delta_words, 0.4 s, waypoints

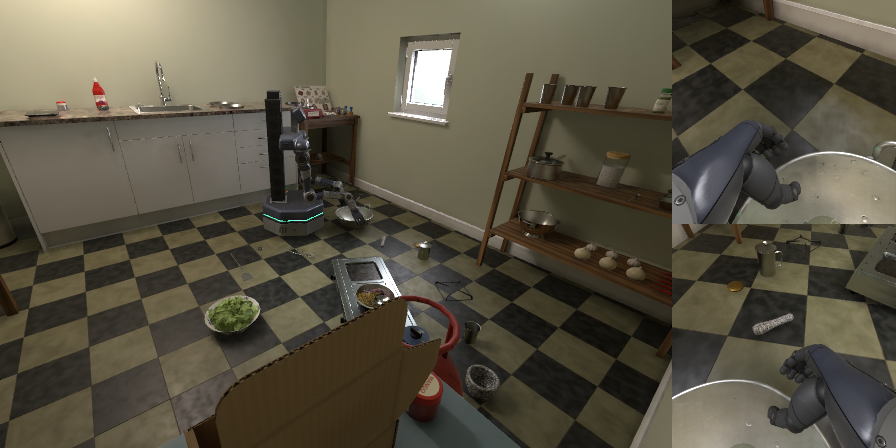R 236 1104 2337, 29 84 45, 42 31 -85, 49, tips 15 15 124, 21 79 125, 4 79 125, -12 80 122, -28 82 109. L 141 1103 2648, 49 85 -21, 13 -31 -94, 50, tips 15 -15 124, 21 -79 125, 4 -80 125, -12 -80 122, -28 -82 109. Base. Camera 1241, 1 44 90, 100 -3 0

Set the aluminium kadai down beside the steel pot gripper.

R left 2 down 22 away 7 tipaway 0 open 1t500500500i500500500m500500500r500500500l500499499 L right 2 down 22 near 7 tipaway 0 close 1t500500500i500500500m500500499l500501499 B500500500
